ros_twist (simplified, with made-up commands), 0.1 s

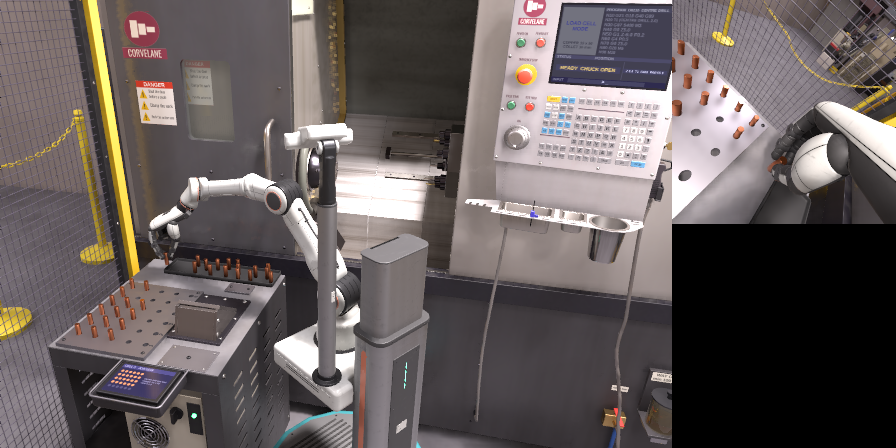R 749 274 962, 2 2 -100, 66 75 3, 4, tips 22 53 176, 34 78 178, 8 79 177, -14 59 81, -31 59 73. Base. Camera -1005 972 1863, 68 -61 -40, -66 -75 1

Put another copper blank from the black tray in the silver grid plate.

twist: {linear: {x: -0.092, y: 0.201, z: -0.004}, angular: {x: -0.18, y: 0.11, z: -0.08}}
gripper: {position: 0.000}
thumb: {thumb_x: 0.000, thumb_y: 0.000, thumb_z: 0.000}
index: {index_x: 0.000, index_y: 0.000, index_z: 0.000}
middle: {middle_x: 0.000, middle_y: 0.000, middle_z: 0.000}
ring: {ring_x: 0.000, ring_y: 0.000, ring_z: 0.000}
little: {little_x: 0.000, little_y: 0.000, little_z: 0.000}
cmd_vel: {linear: {x: 0.000, y: 0.000}, angular: {z: 0.00}}
